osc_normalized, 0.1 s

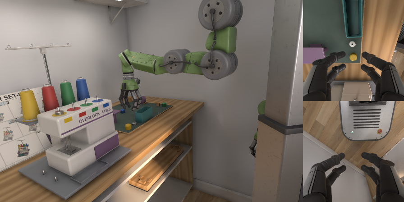R 230 -118 649, 0 0 -100, 0 100 0, 40, tips 18 -28 146, 18 28 147, -18 28 147, -18 -28 147. L 432 521 922, -3 2 -100, -66 -75 0, 40, tips 18 28 147, 18 -28 146, -18 -28 147, -18 28 147. Base. Camera -594 520 1236, 96 -10 -27, -13 -99 -7

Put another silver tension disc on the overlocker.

[0.000, 0.000, 0.000, 0.000, 0.000, 0.000, 0.37, 0.000, 0.000, 0.000, 0.000, 0.000, 0.000, 0.000, 0.000, 0.000, 0.000, 0.000, 0.000, 0.005, 0.000, -0.072, 0.000, 0.000, 0.000, 0.37, 0.000, 0.000, 0.000, 0.000, 0.000, 0.000, 0.000, 0.000, 0.000, 0.000, 0.000, 0.000, 0.000, 0.000, 0.000]
